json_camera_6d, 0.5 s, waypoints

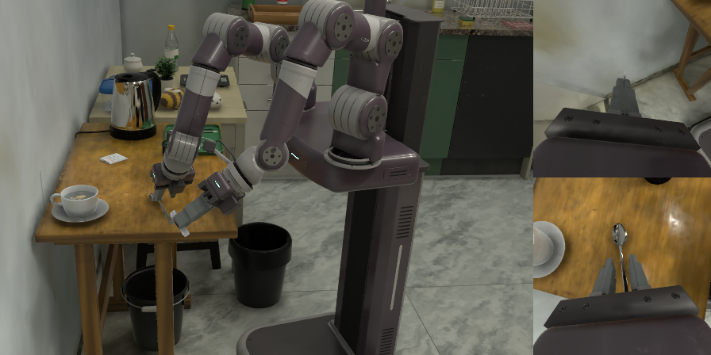R -258 38 1587, -32 48 82, 88 -17 44, 26. L -168 85 1247, -80 59 10, 24 17 96, 0. Base. Camera 1512, 4 -91 -41
{"right": {"position": [-0.258, 0.038, 1.587], "rotation": [-0.350, -0.860, 0.372, 0.881, -0.168, 0.442], "gripper": 0.026}, "left": {"position": [-0.168, 0.085, 1.247], "rotation": [-0.548, -0.789, 0.279, 0.243, 0.169, 0.955], "gripper": 0.000}, "base": [0.000, 0.000, 0.000]}

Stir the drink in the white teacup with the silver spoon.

{"right": {"position": [-0.268, 0.069, 1.611], "rotation": [-0.329, -0.864, 0.381, 0.896, -0.157, 0.416], "gripper": 0.026}, "left": {"position": [-0.168, 0.084, 1.248], "rotation": [-0.548, -0.788, 0.281, 0.243, 0.171, 0.955], "gripper": 0.000}, "base": [0.001, 0.001, 0.000]}
